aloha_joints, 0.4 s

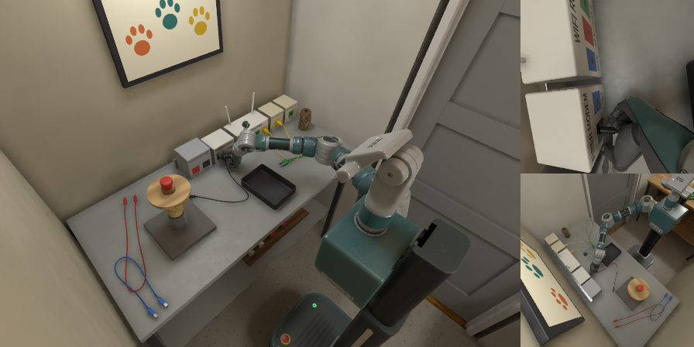R joints 75 27 -78 68 -122 61 -2, 767 -75 41, 76 51 -41, -13 -49 -86, 0, tips 14 36 105, 18 58 108, 6 44 65, -10 42 58, -22 41 53. Torso joints 612. Base. Camera -37 488 961, 48 -49 -73, -70 -71 2
[1.303, 0.466, -1.356, 1.188, -2.122, 1.071, -0.036, 0.00, 0.014, 0.036, 0.105, 0.018, 0.058, 0.108, 0.006, 0.044, 0.065, -0.010, 0.042, 0.058, -0.022, 0.041, 0.053, 0.612, 0.000, 0.000, 0.000]

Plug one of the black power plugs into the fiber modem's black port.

[1.304, 0.460, -1.355, 1.175, -2.121, 1.069, -0.040, 0.16, 0.017, 0.026, 0.106, 0.017, 0.067, 0.108, 0.006, 0.044, 0.075, -0.010, 0.041, 0.066, -0.021, 0.040, 0.058, 0.612, 0.000, 0.000, -0.001]
